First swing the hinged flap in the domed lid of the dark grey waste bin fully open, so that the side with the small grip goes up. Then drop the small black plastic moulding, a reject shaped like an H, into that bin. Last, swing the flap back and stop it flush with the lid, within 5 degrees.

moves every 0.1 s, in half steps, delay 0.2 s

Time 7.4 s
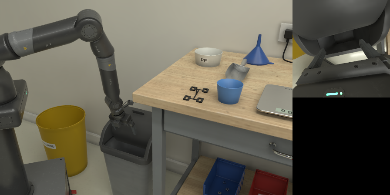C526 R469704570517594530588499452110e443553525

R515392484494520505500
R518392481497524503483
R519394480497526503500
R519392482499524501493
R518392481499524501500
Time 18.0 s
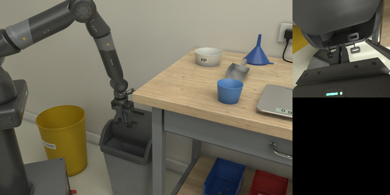C526 R469692570507599513588500453005e436541539

hold
R500510500
R500522500
R500542500
R500558500
R500568500
R500570500
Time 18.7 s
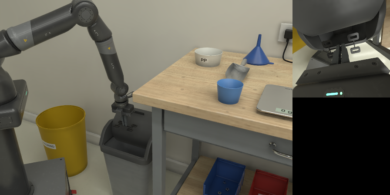C526 R469701570506599513588500453005e439548540

R500566500
R500560500
R500556500
R500554500
R500542500
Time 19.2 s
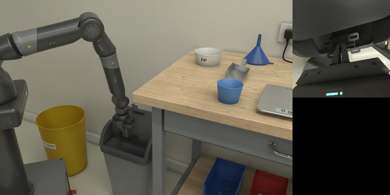C526 R469718570507599513588500453005e442564542

R501528499
R501512499
hold
hold
hold
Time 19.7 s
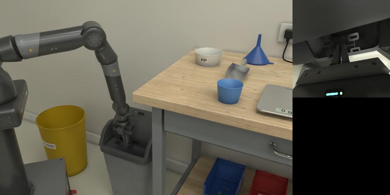C526 R469724570507599513588500453005e443570542

R500500500500500500525
hold
hold
hold
hold
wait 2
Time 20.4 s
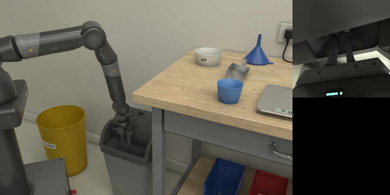C526 R469724570507599513588500453030e443570542

hold
R499490499
R499476499500500500509
R499454499497500500500
R500434500496500501519
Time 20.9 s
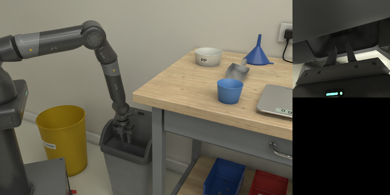C526 R469723570507599513588500453030e443569542

R500414500497500503500
R501400501496500504519
R508396514494500503500
R516402532494500503519
R529418552493500504500
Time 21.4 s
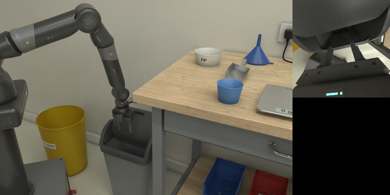C526 R469700571505599509588500453061e437547543

R540436570493500504520
R545458584493500504500
R549474588496500504517
R550484593496500504500
R550488590494500503511
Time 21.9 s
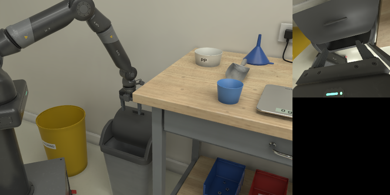C526 R479685589502600504588500453098e432543553

R541508579496500501500
R532530558497500500500
R517548533
R507556513500500500500
R501560501
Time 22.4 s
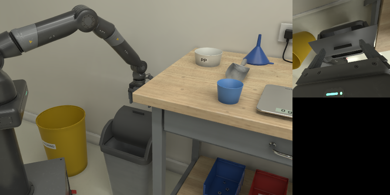C526 R489689607500600500588500453109e432559564

R500560500
R500558500
R499558499
R499558499
R500558500
